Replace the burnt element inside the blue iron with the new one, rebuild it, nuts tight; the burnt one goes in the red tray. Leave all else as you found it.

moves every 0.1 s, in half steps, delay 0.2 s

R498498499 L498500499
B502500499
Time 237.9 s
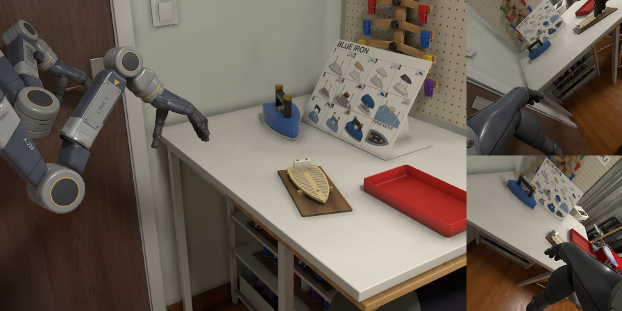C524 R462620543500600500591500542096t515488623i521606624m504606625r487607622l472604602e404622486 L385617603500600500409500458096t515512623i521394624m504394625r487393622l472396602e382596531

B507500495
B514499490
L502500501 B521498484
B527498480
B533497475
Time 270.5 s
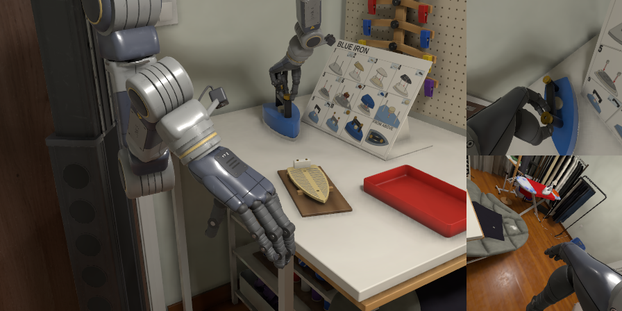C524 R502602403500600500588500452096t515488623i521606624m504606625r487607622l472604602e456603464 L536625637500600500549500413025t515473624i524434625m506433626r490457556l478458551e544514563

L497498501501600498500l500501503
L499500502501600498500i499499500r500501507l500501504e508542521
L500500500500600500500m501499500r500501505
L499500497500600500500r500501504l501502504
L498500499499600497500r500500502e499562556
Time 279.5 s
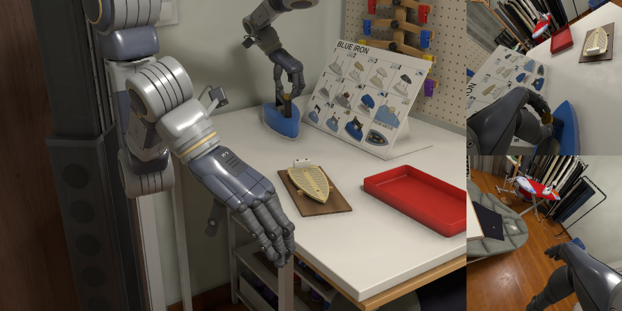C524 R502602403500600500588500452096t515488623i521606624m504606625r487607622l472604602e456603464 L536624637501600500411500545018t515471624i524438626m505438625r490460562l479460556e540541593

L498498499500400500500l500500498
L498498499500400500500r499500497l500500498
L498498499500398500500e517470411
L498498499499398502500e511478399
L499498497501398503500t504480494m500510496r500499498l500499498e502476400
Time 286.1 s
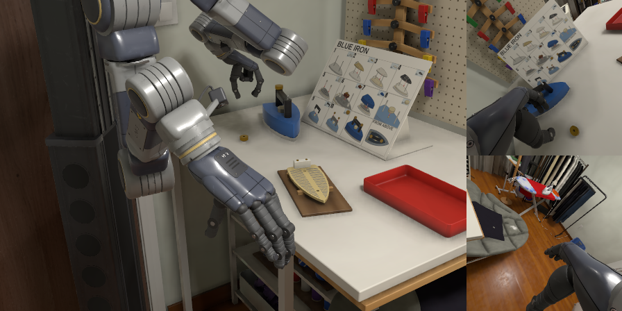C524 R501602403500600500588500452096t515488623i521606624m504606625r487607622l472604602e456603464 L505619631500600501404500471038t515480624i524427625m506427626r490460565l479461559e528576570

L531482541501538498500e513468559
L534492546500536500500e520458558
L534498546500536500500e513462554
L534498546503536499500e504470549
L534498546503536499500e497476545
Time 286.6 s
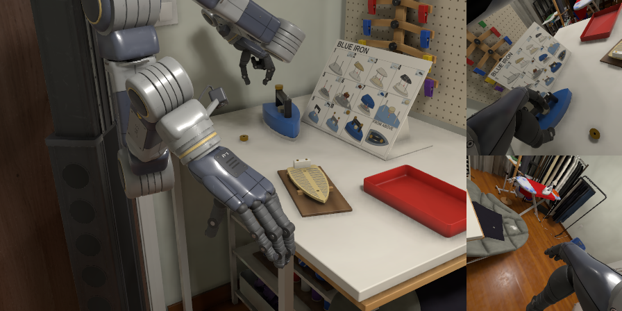C524 R502602403500600500588500452096t515488623i521606624m504606625r487607622l472604602e456603464 L513613642500600499400500506037t515479624i524427625m506427626r490460566l479462559e528572585

L532500546500538500500e490484545
L534500544500538500500e486486546
L534498544501536498500e486484546
L534498544501536498500
L533498544503536499500
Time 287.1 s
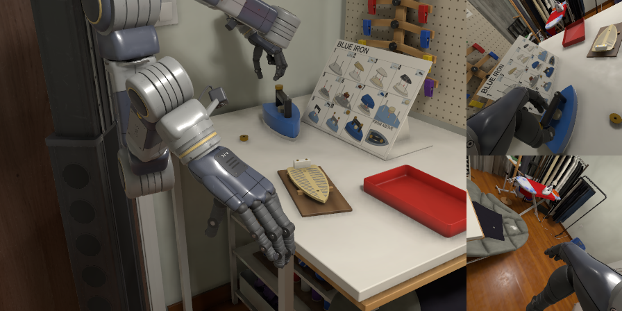C524 R502602403500600500588500452096t515488623i521606624m504606625r487607622l472604602e456603464 L523613655500600499409500541037t515479624i524427625m506427626r490460566l479462559e526566599

L529498536503530499500
L521498527500524500500
L510498516500514500500
hold
hold
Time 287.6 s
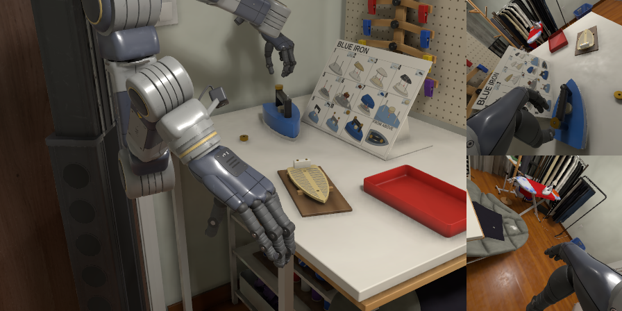C524 R502602403500600500588500452096t515488623i521606624m504606625r487607622l472604602e456603463 L531613665499600499424500565037t515479624i524427625m506427626r490460566l479462559e521561611

hold
hold
hold
L498512499t500498500i500501500m500501500
L498526499t500492499i500504500m500505499r500500499l500499499
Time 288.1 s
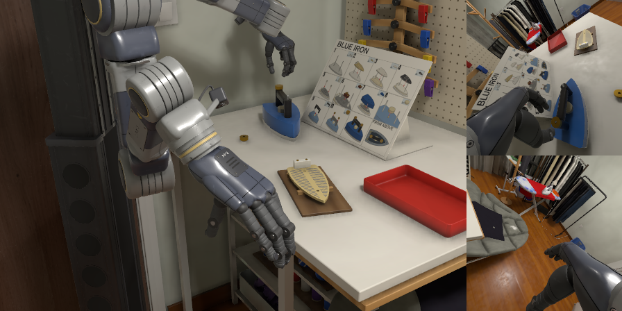C524 R502602403500600500588500452096t515488623i521606624m504606625r487607622l472604602e456603463 L531613665500600500425500566037t515479624i524427625m506427626r490460566l479462559e521561612

L499538497t500498500i500501500m500502500r499500500l500499500
L499542497t500491498i500505499m500505498r500500499l500499499
L498536499t500502500i500501500m500500501r500500501l500500501
L498524499t500494499i500504499m500503499r500500499l501500500
L499510497t500504502i500499501m500499501r500500501l500500501
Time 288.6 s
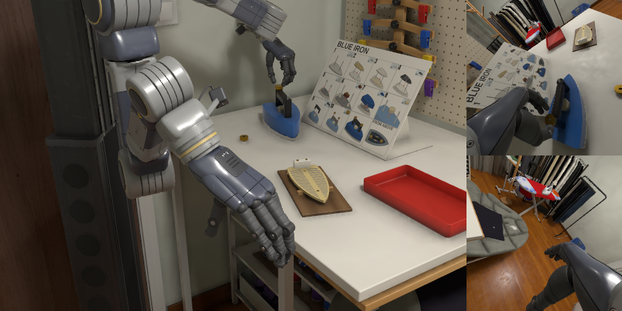C524 R502602403500600500588500452096t515488623i521606624m504606625r487607622l472604602e456603463 L531623665500600499425500566027t515473623i524431625m506431624r490460565l479461559e518564612

Lt500503501
hold
hold
L496498499500498500500t500495500i500505500m500504500
L496498501i500506500m500505500
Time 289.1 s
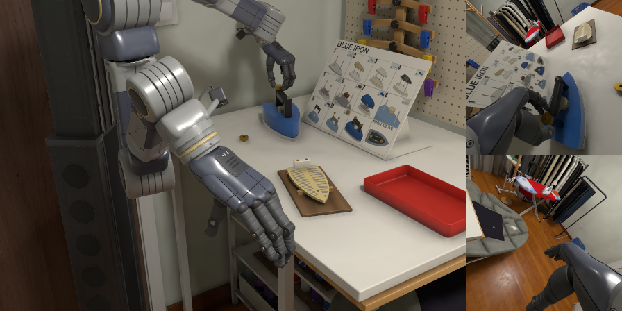C524 R502602403500600500588500452096t515488623i521606624m504606625r487607622l472604602e456603463 L532625665500600500425500566030t515476624i524431626m506431625r490460566l478461560e517565612

L496498501501496498500t500495500i500507500m500505500
L498498499503494499500t500500499i500507500m500505500
L498498499502488501500t500501500i500502499m500505500e509496492
L496498499500478500500m500506500
L496498501500446500500t500495499i499505498m500502499
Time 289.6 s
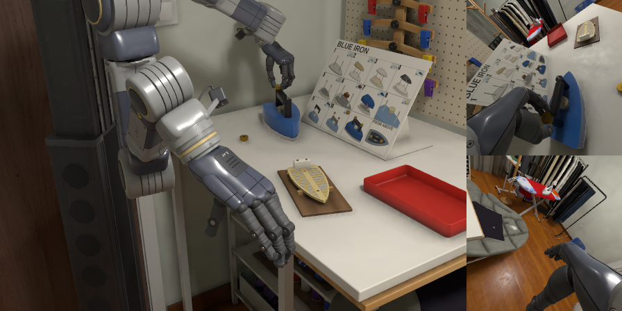C524 R502602403500600500588500452096t515488623i521606624m504606625r487607622l472604602e456603463 L531625665500600500422500562021t515473624i524437626m506436626r490460566l478461560e518565611

L497498501500414500500t501487497i498510498m500505497r500500497l501500498e541508443
L498498499500400500500t502480494i498513497m499509495
L498498499500398500500t502479493i498514496m499511495r500500497l501500497e548496421
L496498499500398500500t503478493r500500497
L496498499500398500500r500500497l500500498e546480412
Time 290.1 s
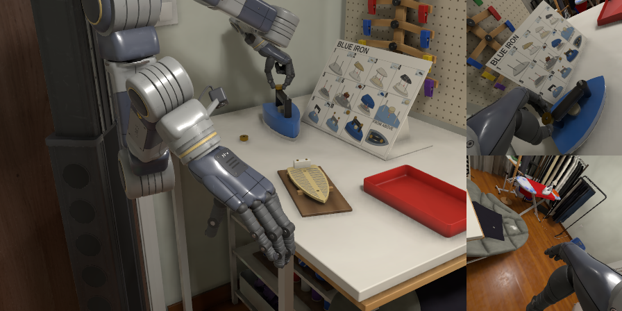C524 R502602403500600500588500452096t515488623i521606624m504606625r487607622l472604602e456603463 L531625665500600500400500499019t514472624i524439626m506438625r490460564l479461558e526566600

L497498501499398502500r500500497l500500498
L498498499499398502500r500500497l500500498e541458416
L496498499501400503500
L496500499501404503500t505479493r500499497l500499498e534422450
L496500499501424503500
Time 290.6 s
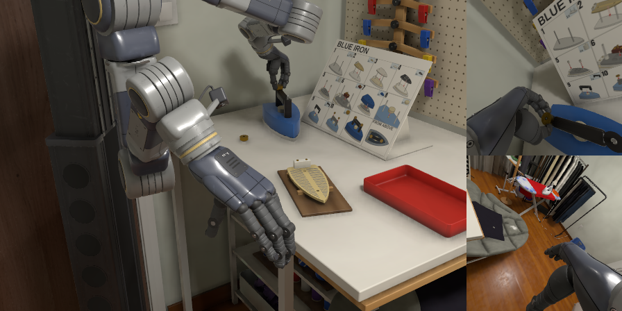C524 R502602403500600500588500452096t515488623i521606624m504606625r487607622l472604602e456603464 L531625665500600499446500416017t513471624i525439626m506438625r490460560l479460555e538559577

L498498499500446500500i496513495l500499498
L497498501500456500500t506480494i496514495r499499498l500499498
L498500499499458502500
L500498500499460502500
L500498500498458499500m500508497r500498499e497526482
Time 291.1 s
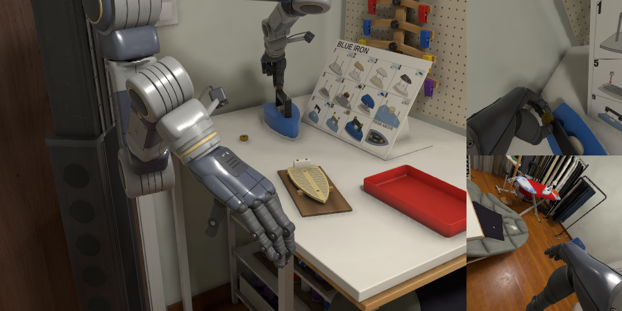C524 R502602403500600500588500452096t515488623i521606624m504606625r487607622l472604602e456603464 L531625665500600500504500400017t514471624i525439626m505439625r490459557l478459552e544541571

L500500500500454500500e489570467
L500498500500452500500e482580469
L500498500500452500500e479572487
L499500502500440500500e476568509
L499500502501418498500
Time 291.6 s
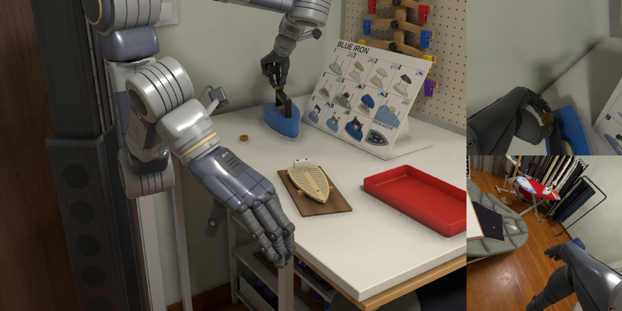C524 R502602402500600500588500452096t515488623i521606624m504606625r487607622l472604602e456603464 L531625665500600500545500411017t514471624i524439626m505438625r490457556l478459551e543548567

L498500499501404498500
L500500500498398499500
L497498501498420499500
L497498501500462500500
hold
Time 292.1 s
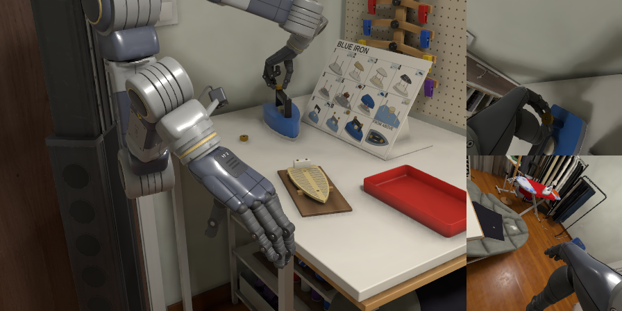C524 R502602403500600500588500452096t515488623i521606624m504606625r487607622l472604602e456603464 L531625665499600500596501471017t514471624i524439626m505438625r490457556l478459551e538556580

hold
hold
hold
hold
L499500502
L499500504501498498500i497515494
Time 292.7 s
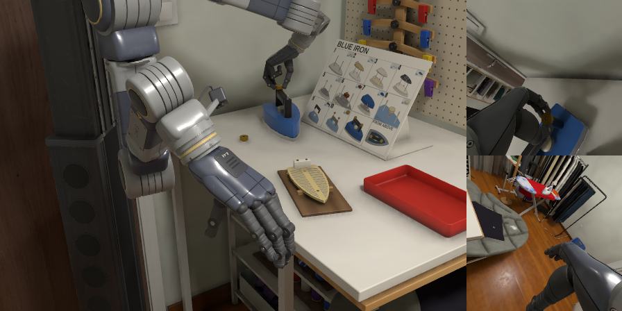C524 R502602403500600500588500452096t515488623i521606624m504606625r487607622l472604602e456603464 L531625665499600500598501479017t514471624i524439626m505438625r490457556l478459551e537556585

hold
hold
L499500502500504500500t504484495i497511496m501506498
L499498502500506500500t502494499i499504499m500502499
L499498502500506500500t500501500i500499500m500499500
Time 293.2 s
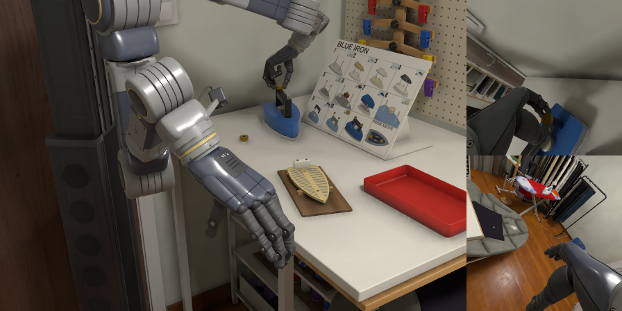C524 R502602402500600500588500452096t515488623i521606624m504606625r487607622l472604602e456603464 L531625665500600500598500480017t514471624i524440625m505438625r490457556l478459551e537555586

L499498502500510500500t500502500i500498500m499498500
L499498502501520498500t500503500i500497500m500497500e507498479
L498498499501536498500t500504500i500496500m500496500
L499500497500562500500t501504500i500493500m501494500r500502504l500500503
L499500497500586500500t501501500m501496500l500501503e505512422
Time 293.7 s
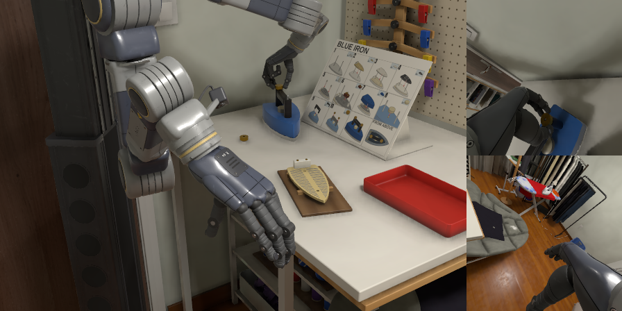C524 R502602403500600500588500452096t515488623i521606624m504606625r487607622l472604602e456603464 L531625666500600500594500467023t514475624i524437626m505435626r490457556l478459551e538556583

L497498497500588500500r500502507l501502506
L497496497500582500500r500500504
L498498499500576500500r500500502l500500503e509478471
L497500501500570500500r500500502l500500502e507482485
L496500501502568501500r500500502l500500502e489524488
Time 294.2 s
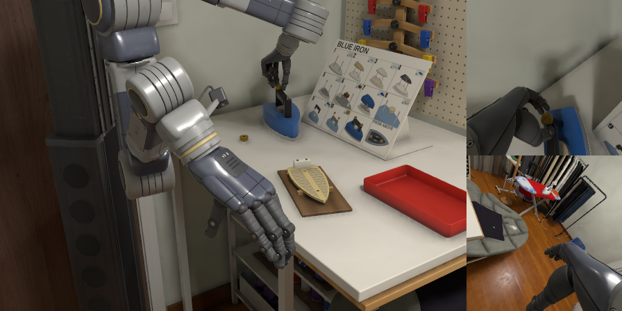C524 R502602402500600500588500452096t515488623i521606624m504606625r487607622l472604602e456603463 L531625665500600499546499411030t514476624i524431626m506431626r490459563l479461557e539557566

L496500499502570501500e471560491
L498498499500572500500r500500502
L500498500501574498500
L500500500501584498500r500501501
L500500500498594499500r500501501e458556560
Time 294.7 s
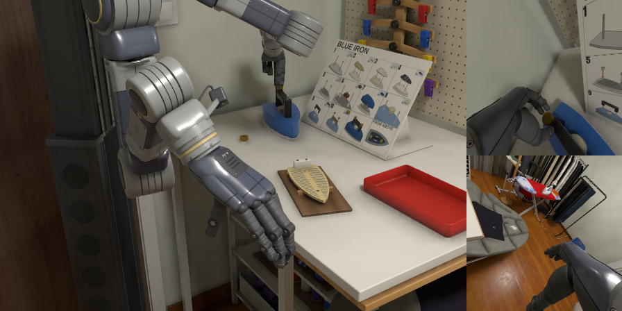C524 R502602403500600500588500452096t515488623i521606624m504606625r487607622l472604602e456603464 L531625666499600500481500402030t514476624i524431626m506431626r490459565l478461559e536564564

L500500500498600499500
L500500500499602497500e464524589
L499502497499602497500
L499500497498602499500e466498596
L497500497498602499500e471482594
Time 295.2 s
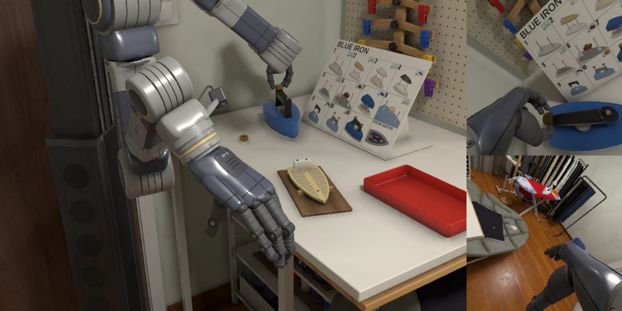C524 R502602403500600500588500452096t515488623i521606624m504606625r487607622l472604602e456603464 L531624666499600501411500454030t514476624i524431626m506431626r490460566l478461559e525577581

L496498499498600499500
L496498499498600499500e468472582
L496498499498598499500
L496496499501570498500
L496498499501528498500
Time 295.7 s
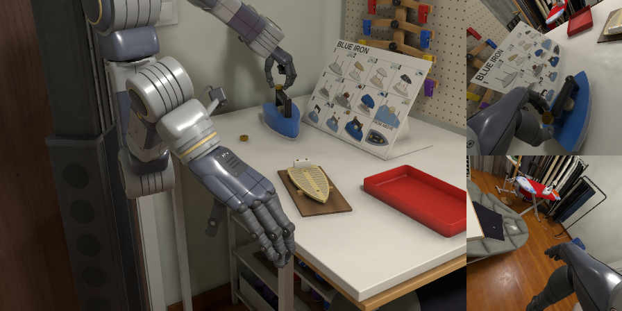C524 R502602403500600500588500452096t515488623i521606624m504606625r487607622l472604602e456603463 L531625666500600500412500547030t514476624i524431626m506431626r490460566l478461559e516573605

L499498497
hold
hold
L498500499500500500500
Lt501495500i499506500m500506500
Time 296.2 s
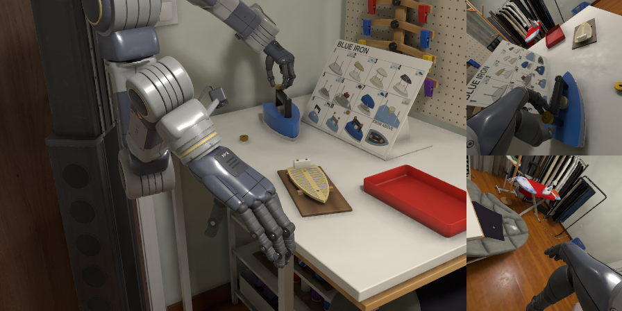C524 R502602403500600500588500452096t515488623i521606624m504606625r487607622l472604602e456603463 L531625666500600500424500565030t514476624i524431626m506431626r490460566l478461559e513570612

L499498497500498500500
Lt500495500i500506500m500506500
L499498497500496500500t500496500i500500499m500506499
L497500497500492500500t500501500m500506499
L497500497500488500500t500498499i499504499m500501499
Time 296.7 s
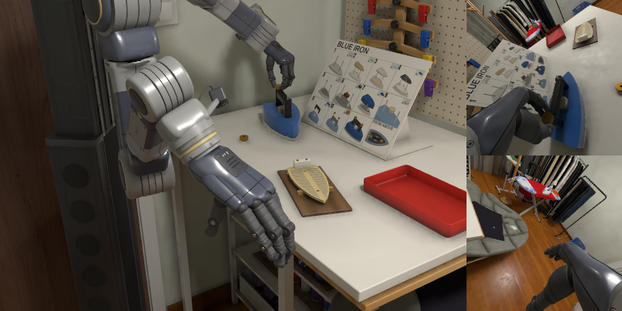C524 R502602403500600500588500452096t515488623i521606624m504606625r487607622l472604602e456603463 L531625666500600500424500565021t515472624i524435626m506436626r490460566l478461559e513571612

L497500497500474500500t501490497i499508499m500504498r500500498l501500499
L499500497500438500500t502481494i499511497m500508496r500500497l501500497e525516453
L499498497500410500500i499510497
L499498497500400500500t504481494r500500497
L499498497500398500500t505479493i498510497m499509496r500500497l500500498e539516409
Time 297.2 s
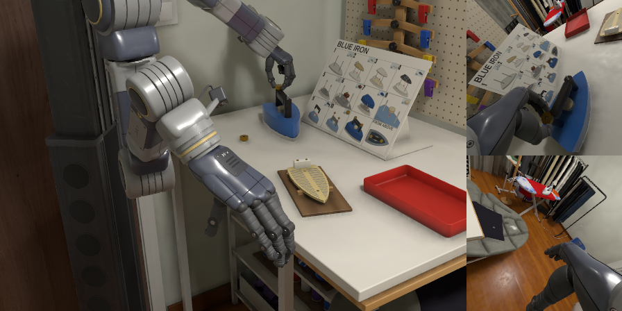C524 R502602403500600500588500452096t515488623i521606624m504606625r487607622l472604602e456603463 L531625665500600500406500533018t514471624i524437625m506438625r490460564l479460557e516573606

L499498497502398501500l500500498
L499498497500398500500r500500497l500499498e537498401
L501498498500398500500r500500497l501499498
L501498498499398502500e539468409
L501498498499400502500i498511497r500499498l500499498
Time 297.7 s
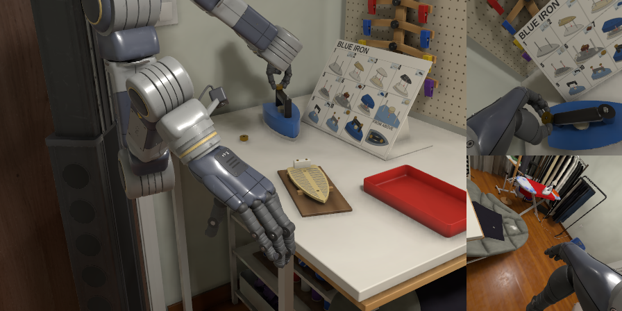C524 R502602403500600500588500452096t515488623i521606624m504606625r487607622l472604602e456603463 L531625665500600500420500440017t514470624i524437625m506439625r490460560l479460554e526576582

L501500498500404500500e548434441
L501500498502418501500
L503500499499432502500i498512496m500508497r499499498l500499498
L504500499499436502500
L504500499499438502500
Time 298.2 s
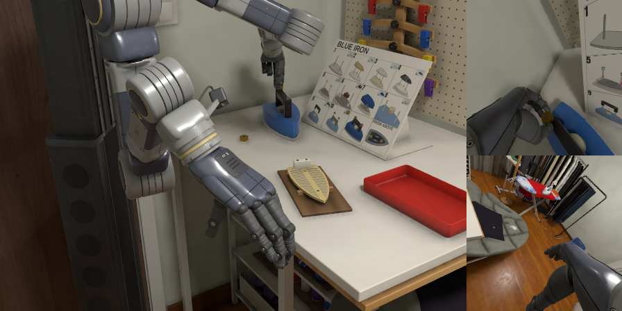C524 R502602402500600500588500452096t515488623i521606624m504606625r487607622l472604602e456603463 L531625665501600500495500400017t515470624i524436626m506439625r490459558l479459552e537563564

L504500499499438502500t503480494r500498499
L504500501497436501500
L504500501498426499500
L502500501500414500500e498502554
L502500501499406502500
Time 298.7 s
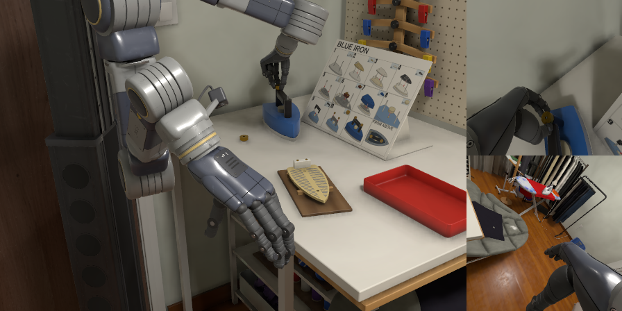C524 R501602402500600500588500452096t515488623i521606624m504606625r487607622l472604602e456603463 L531625665500600500554499416017t514470624i523437625m506439625r490457556l478458550e539558565

L501500503497402501500
L501498503499422502500
L499498502500462500500e496484547
hold
hold
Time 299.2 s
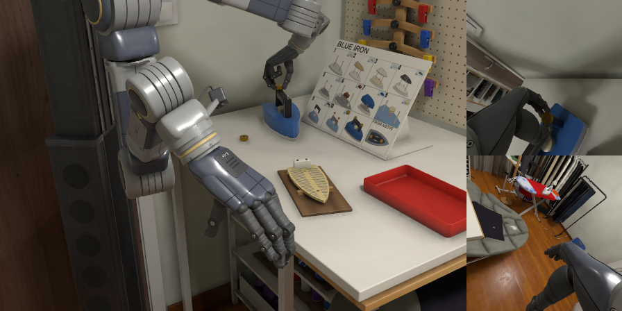C524 R502602403500600500588500452096t515488623i521606624m504606625r487607622l472604602e456603464 L531625665499600500598501479017t514470624i523437625m506439625r490457556l478458550e538556584

Lt506480493
Lt503490497i499506498m500504498
L499498502500504500500t499500500i500501500m500501500
L499498502500506500500t499501500i500499500m500498500
L499498502500508500500t500502500i500497500m500497500
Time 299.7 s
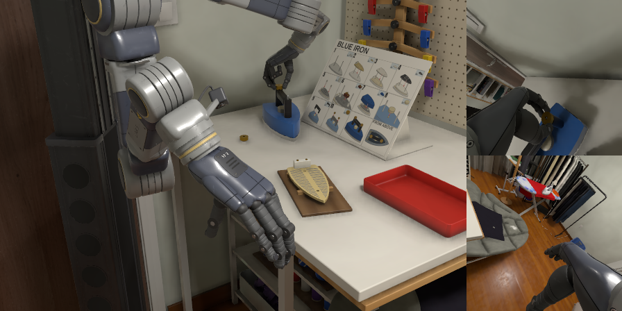C524 R502602403500600500588500452096t515488623i521606624m504606625r487607622l472604602e456603464 L531625665500600500598500480018t514471624i523437625m506438625r490457556l478458550e538555585

L500498500500514500500t500503500i500496500m500496500
L498498499500526500500t501504500i500495500m500494500r500501502l500501501
L498498499498550499500t501503500i500497500r500503503l501502505
L499498497498578499500r500502506l500502504e506512426
L497498497500590500500r500501504l501502506
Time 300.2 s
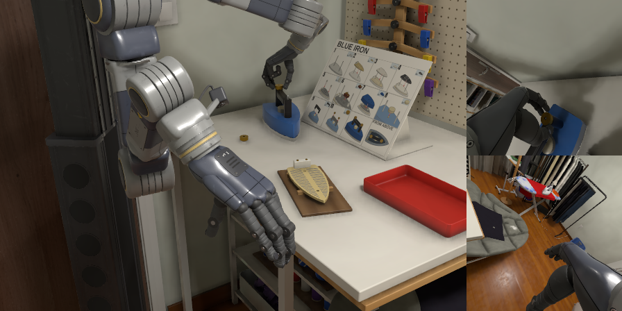C524 R502602403500600500588500452096t515488623i521606624m504606625r487607622l472604602e456603464 L531625665500600500593500462028t514475624i523432625m506433625r490458556l478458551e538556581

L497498497503586499500r500500503l500501504e504498439
L498498499501580498500r500500502l501501504
L498498499500576500500r500500502l500500502e501494475
L496500501501572503500r500500502l500500502e485530481
L496500501502570501500r500500502l500500501e476552490
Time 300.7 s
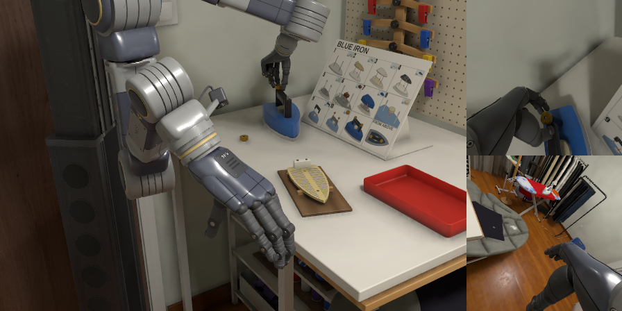C524 R502602402500600500588500452096t515488623i521606624m504606625r487607622l472604602e456603463 L532625665501600499539499408030t514476624i523431625m506430625r490460562l479461558e540556565

L498500499500572500500r500500502
L500498500500574500500r500500502
L502498501501580498500
L500500500501592498500
L500500500499600497500e458544573
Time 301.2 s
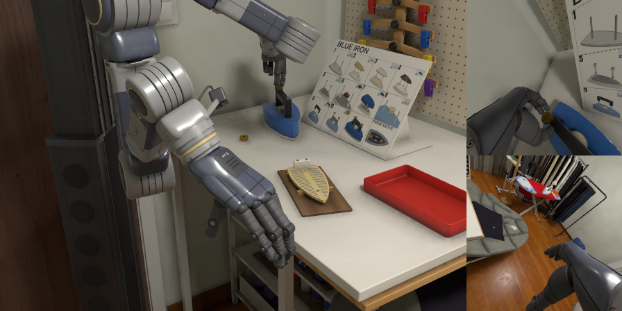C524 R502602403500600500588500452096t515488623i521606624m504606625r487607622l472604602e456603463 L531625665499600500471500404030t514476624i523431625m506430625r490460565l478461559e534568564

L500500500498602499500
L500500500499602497500e467510592
L499502497499600497500
L499498497498600499500e469488593
L497498497498602499500e473474592
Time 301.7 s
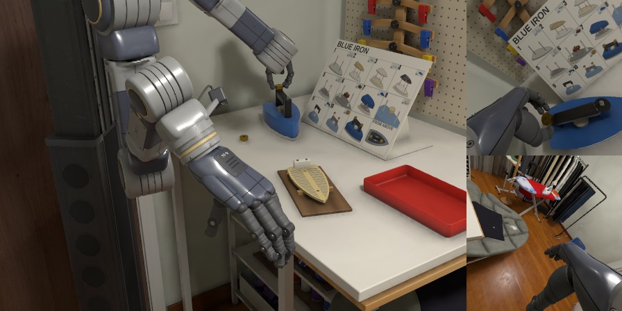C524 R502602403500600500588500452096t515488623i521606624m504606625r487607622l472604602e456603464 L532625665500600501406500467030t514476624i523431625m506430625r490460566l478461559e523578584

L496498499498600499500
L496498501500600500500
L496498499501580498500
L496498499501540498500
L499498497500510500500
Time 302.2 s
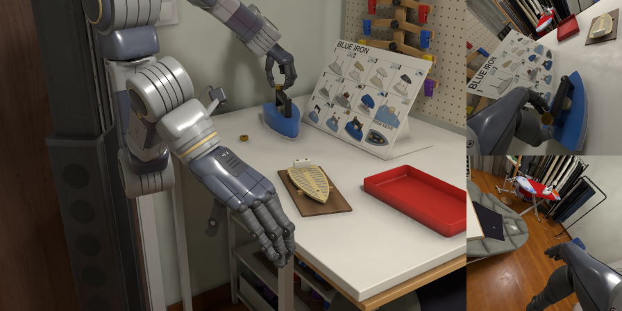C524 R502602403500600500588500452096t515488623i521606624m504606625r487607622l472604602e456603464 L531625665500600500418499558030t514476624i523431625m506430625r490460566l478461559e514573608

hold
hold
hold
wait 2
L499498497
hold
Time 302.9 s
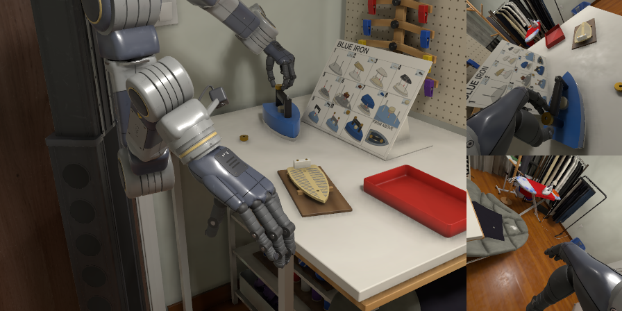C524 R502602403500600500588500452096t515488623i521606624m504606625r487607622l472604602e456603464 L531625665500600500424500565030t514476624i523431625m506430625r490460566l478461559e512571611

hold
hold
Lt501496500i500505500m500505500
L496498499500498500500
L496498499500496500500t501496500i500505500m500505500
L497498497500494500500t500496500i500505500m500505500
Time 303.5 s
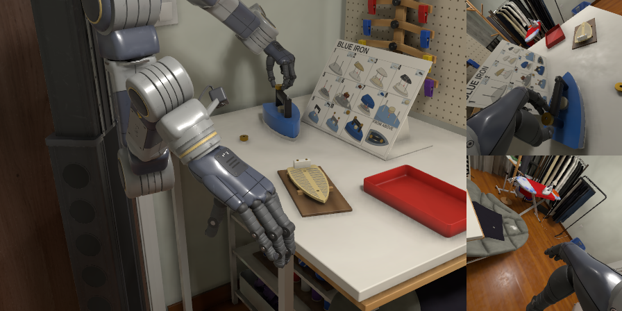C524 R502602403500600500588500452096t515488623i521606624m504606625r487607622l472604602e456603464 L532625665500600500424500565026t515474624i524433625m506433625r490460566l478461559e512571611

L497498497501490498500t500501500i500505500m500505500e509500492
L497498497501478498500t500498499i500502499m500501499
L498498499500446500500t501489497i499504498m500504497r500500498l500500498
L498500499500414500500t502480494i499507497m500507496r500500497l501500497
L498498499500400500500t503479494i498509497m500510496e537522421
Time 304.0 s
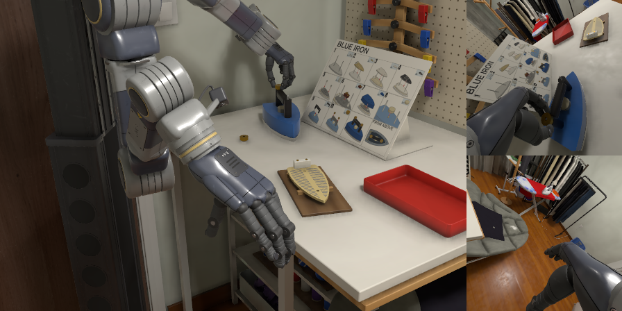C524 R502602403500600500588500452096t515488623i521606624m504606625r487607622l472604602e456603464 L531625665500600500415500552021t515473624i524438625m506436626r490460566l478461559e514572609

L498498499500398500500r500500497l501499497
L499498497500398500500r500500497e537510407
L498498499500398500500t502481494l501499498
L498498499499398502500m499510496r500500497l500500498e534490404
L498498499499398502500e539472409
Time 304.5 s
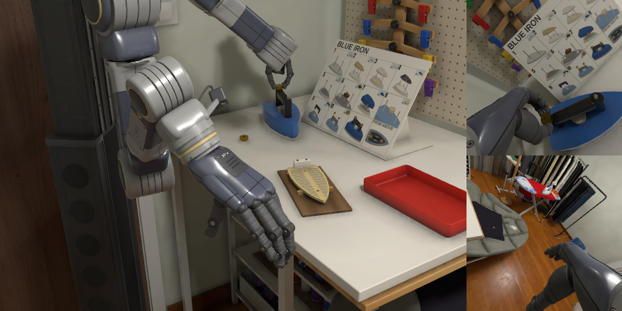C524 R502602403500600500588500452096t515488623i521606624m504606625r487607622l472604602e456603464 L531625665500600500408500460018t515470624i523438625m506436625r490460561l479460555e523577587

L496498499500398500500i499510497r500499497l500500498
L496500499500402500500e544440438
L496500499499414502500
L498500499499428502500r499499498l500499499
L498500499499434502500
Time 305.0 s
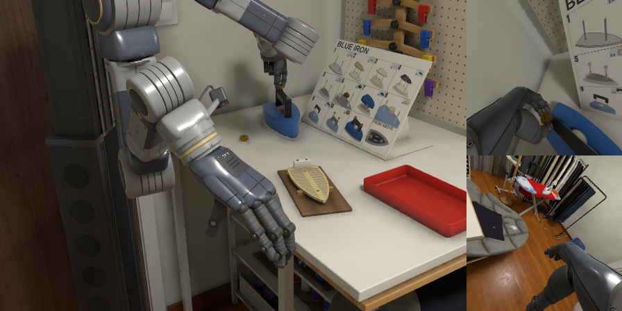C524 R502602403500600500588500452096t515488623i521606624m504606625r487607622l472604602e456603464 L531625665501600500479500402017t515469624i525437625m505437625r490459558l479460553e533568565

L498500499499434502500
L498500499499434502500i497511496r500498499l500499499
L498498499498432499500
L498500499498424499500
L498500499499414502500
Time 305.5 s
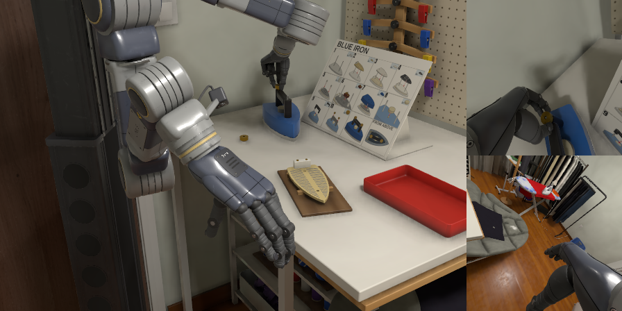C524 R502602403500600500588500452096t515488623i521606624m504606625r487607622l472604602e456603464 L531625665500600500541500409017t515469624i524437625m505437625r490457556l478459551e539558563

L496500499500404500500e500490575
L496500499500400500500
L496498499500420500500
L496498499500462500500
hold
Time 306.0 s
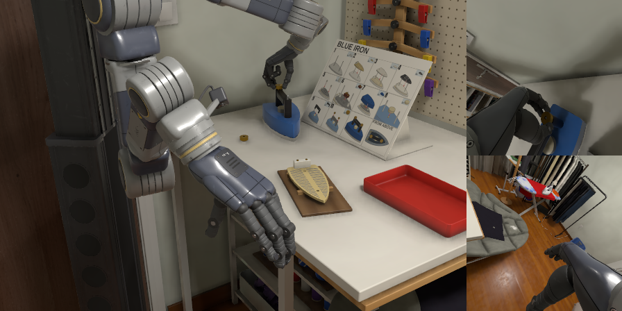C524 R502602403500600500588500452096t515488623i521606624m504606625r487607622l472604602e456603464 L531625665499600500596501470017t515469624i524437625m505437625r490457556l478458551e538557580

hold
hold
Lt501491498i499505499m500505499
L497498497498504499500t499500500i500501500m500500501
L497498497498506499500t500501500i500498500m500498500
